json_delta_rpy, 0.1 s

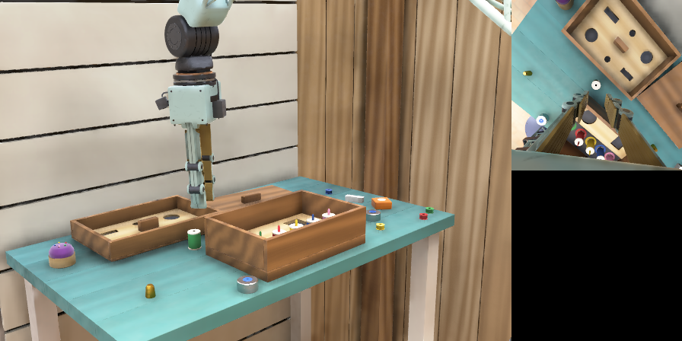R 571 -632 127, -2 0 -100, -22 -98 0, 44. Base. Camera 442 604 484, 1 -97 -24, -100 0 -2

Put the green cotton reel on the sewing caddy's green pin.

{"arm": {"position": {"x": 5.0, "y": 0.4, "z": -11.4}, "rotation": {"roll": 0.1, "pitch": 0.0, "yaw": -2.8}}}
